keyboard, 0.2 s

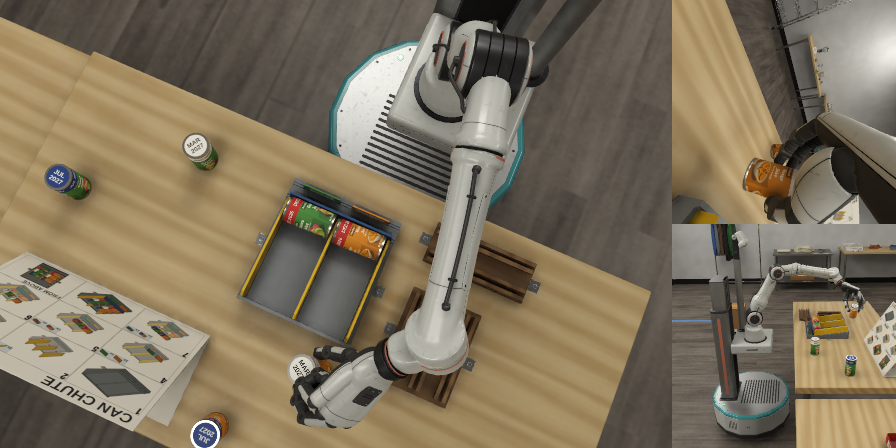R -34 1086 -95, -58 78 24, -40 -1 -92, 47, tips 21 30 177, 34 97 179, 8 98 178, -14 59 81, -31 59 73. Base. Camera 1220, 1 99 16, 100 -1 0

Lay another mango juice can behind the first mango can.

> d6 r17 w24 k3 l7 x14
